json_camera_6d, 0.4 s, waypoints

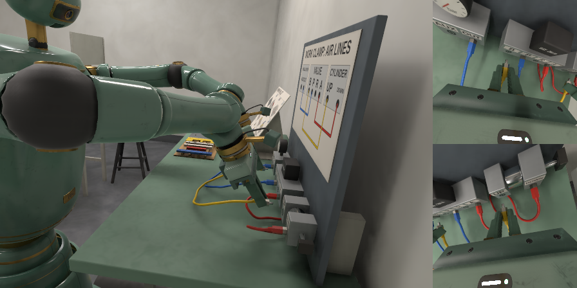R 97 119 580, 46 83 32, -18 44 -88, 14. L 123 61 767, 42 90 9, -7 13 -99, 14. Base. Camera 368, 7 -95 -30
{"right": {"position": [0.097, 0.119, 0.580], "rotation": [0.871, -0.346, -0.347, -0.176, 0.440, -0.881], "gripper": 0.014}, "left": {"position": [0.123, 0.061, 0.767], "rotation": [0.903, -0.412, -0.122, -0.075, 0.129, -0.989], "gripper": 0.014}, "base": [0.000, 0.000, 0.000]}

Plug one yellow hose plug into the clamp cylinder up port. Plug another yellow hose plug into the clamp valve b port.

{"right": {"position": [0.100, 0.138, 0.586], "rotation": [0.879, -0.350, -0.323, -0.142, 0.454, -0.880], "gripper": 0.000}, "left": {"position": [0.123, 0.080, 0.771], "rotation": [0.901, -0.408, -0.148, -0.110, 0.114, -0.987], "gripper": 0.000}, "base": [0.000, 0.000, -0.001]}
